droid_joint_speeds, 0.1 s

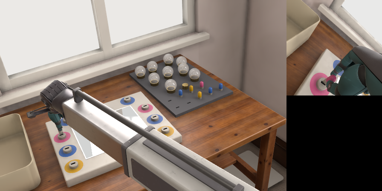R joints 6 93 230 -17 -57 25, 866 -119 868, 3 -3 -100, 89 -46 4, 0, tips 15 37 121, 16 63 122, 7 32 70, -8 28 64, -17 31 57. Torso joints 526. Base. Camera -5 374 1566, 57 -62 -54, -78 -62 -10

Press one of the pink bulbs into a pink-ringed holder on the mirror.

[0.06, 0.03, 0.013, 0.29, -0.07, -0.19, 1.00, 0.000, 0.000, 0.000, 0.000, 0.000, 0.000, 0.000, 0.000, 0.000, 0.000, 0.000, 0.000, 0.000, 0.000, 0.000, 0.000, 0.000, 0.000, 0.00]
